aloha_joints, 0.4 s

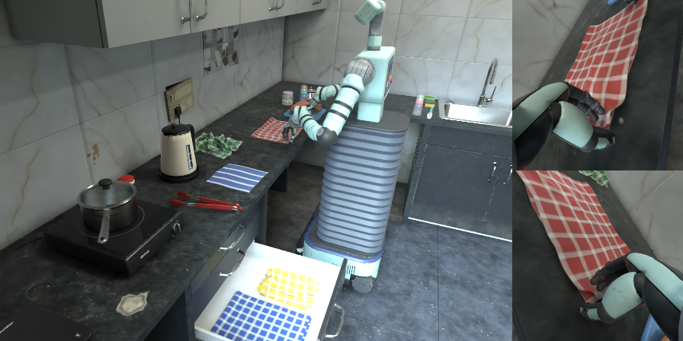R joints 18 52 -48 118 40 -64 55, 374 -182 844, 0 0 -100, 90 44 0, 29, tips 12 18 104, 18 60 105, 3 60 105. L joints 11 38 -40 119 43 -72 39, 358 129 845, 0 0 -100, -82 57 0, 29, tips 12 -19 105, 18 -60 105, 3 -60 105. Torso joints 333. Base. Camera -236 1925 1597, 36 -82 -45, -91 -41 2
[0.190, 0.667, -0.695, 2.075, 0.754, -1.264, 0.684, 0.35, 0.012, -0.019, 0.105, 0.018, -0.060, 0.105, 0.003, -0.060, 0.105, 0.308, 0.916, -0.836, 2.068, 0.703, -1.108, 0.963, 0.36, 0.012, 0.018, 0.104, 0.018, 0.060, 0.105, 0.003, 0.060, 0.105, 0.333, 0.000, 0.000, 0.000]

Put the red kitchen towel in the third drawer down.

[0.256, 0.743, -0.692, 2.102, 0.899, -1.266, 0.604, 0.46, 0.013, -0.013, 0.105, 0.018, -0.065, 0.105, 0.003, -0.065, 0.105, 0.373, 1.004, -0.852, 2.096, 0.832, -1.044, 0.838, 0.47, 0.012, 0.013, 0.104, 0.018, 0.066, 0.105, 0.003, 0.065, 0.105, 0.333, 0.000, 0.000, 0.000]
